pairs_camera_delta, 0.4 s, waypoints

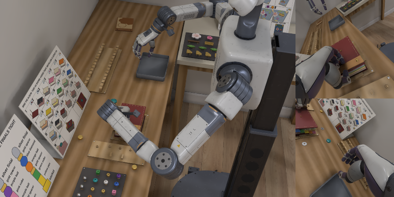R -15 -206 1978, -5 75 66, -94 19 -29, 31, tips 15 24 124, 21 70 126, 4 70 125, -12 70 121, -27 72 109. L -91 120 1761, 12 73 67, -18 68 -71, 11, tips 16 -28 106, 18 -63 108, 6 -45 65, -10 -42 58, -21 -42 52. Base. Camera 1325, 6 -75 -66

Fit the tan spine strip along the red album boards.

R: position x=+0 y=+0 z=+0 grip=-1 thumb thumb_x=+0 thumb_y=+0 thumb_z=+0 index index_x=+0 index_y=+0 index_z=+0 middle middle_x=+0 middle_y=+0 middle_z=+0 ring ring_x=+0 ring_y=+0 ring_z=+0 little little_x=+0 little_y=+0 little_z=+0 | L: position x=+0 y=+4 z=+3 rotation rx=-0.1 ry=+0.0 rz=+0.0 grip=+5 thumb thumb_x=-1 thumb_y=+3 thumb_z=+0 index index_x=-1 index_y=-3 index_z=+0 middle middle_x=+0 middle_y=+0 middle_z=+0 ring ring_x=+0 ring_y=+0 ring_z=-1 little little_x=+0 little_y=+0 little_z=+0 | base forward=+0 left=+0 turn_left=+0.0
